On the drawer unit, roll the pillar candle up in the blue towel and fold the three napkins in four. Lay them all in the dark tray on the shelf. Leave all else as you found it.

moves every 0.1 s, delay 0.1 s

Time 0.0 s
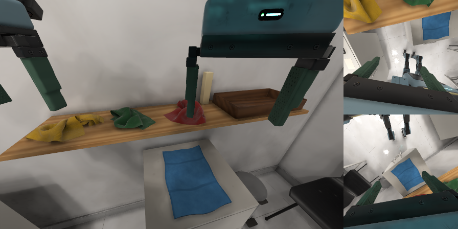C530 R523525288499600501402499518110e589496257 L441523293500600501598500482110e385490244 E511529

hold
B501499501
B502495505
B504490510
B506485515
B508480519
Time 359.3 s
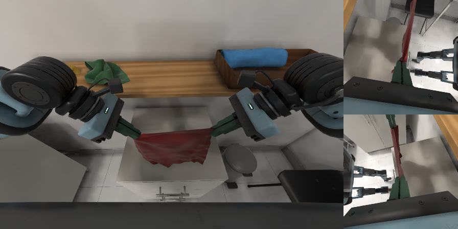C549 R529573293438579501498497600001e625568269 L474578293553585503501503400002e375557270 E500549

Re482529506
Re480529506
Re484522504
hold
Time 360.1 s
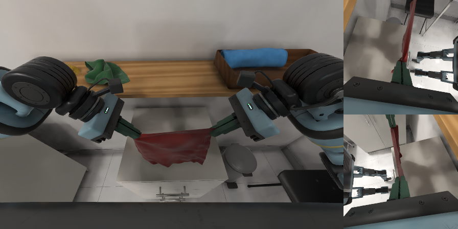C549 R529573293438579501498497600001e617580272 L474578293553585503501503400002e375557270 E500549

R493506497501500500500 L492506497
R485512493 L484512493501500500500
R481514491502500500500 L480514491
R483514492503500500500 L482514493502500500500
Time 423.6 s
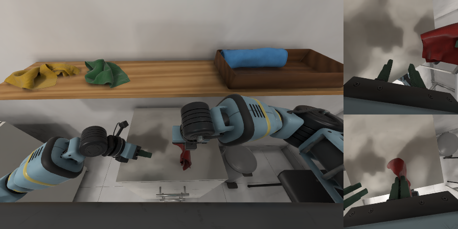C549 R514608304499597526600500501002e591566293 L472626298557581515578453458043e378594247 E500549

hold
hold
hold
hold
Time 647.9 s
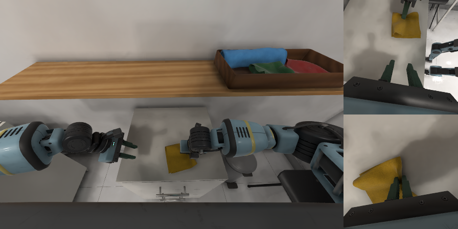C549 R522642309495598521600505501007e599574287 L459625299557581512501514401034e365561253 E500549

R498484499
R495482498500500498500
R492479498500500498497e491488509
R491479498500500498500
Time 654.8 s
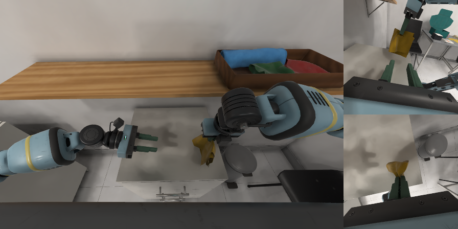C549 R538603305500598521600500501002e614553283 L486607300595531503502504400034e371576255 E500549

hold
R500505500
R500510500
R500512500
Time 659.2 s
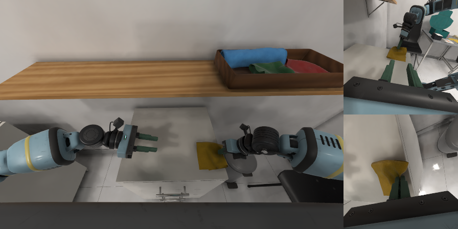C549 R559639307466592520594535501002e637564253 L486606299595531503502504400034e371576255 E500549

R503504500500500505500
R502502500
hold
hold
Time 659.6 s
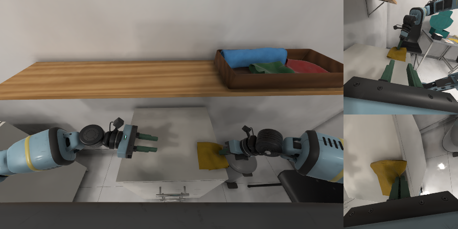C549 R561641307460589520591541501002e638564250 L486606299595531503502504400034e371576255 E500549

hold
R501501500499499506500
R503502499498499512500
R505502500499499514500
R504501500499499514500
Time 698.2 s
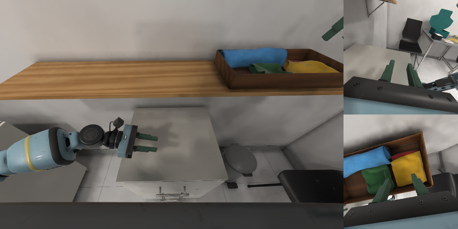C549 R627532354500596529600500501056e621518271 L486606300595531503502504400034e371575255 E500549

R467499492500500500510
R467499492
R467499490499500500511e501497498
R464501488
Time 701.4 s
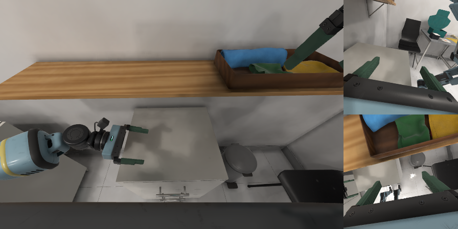C549 R578532310500595531600500501110e633520258 L476604297595531502501504400110e365571248 E500549

hold
hold
hold
hold
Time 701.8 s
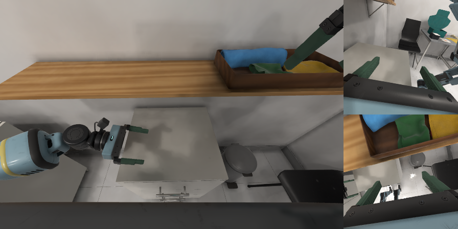C549 R578532310500595531600500501110e633520258 L476604297595531502501504400110e365571248 E500549

done
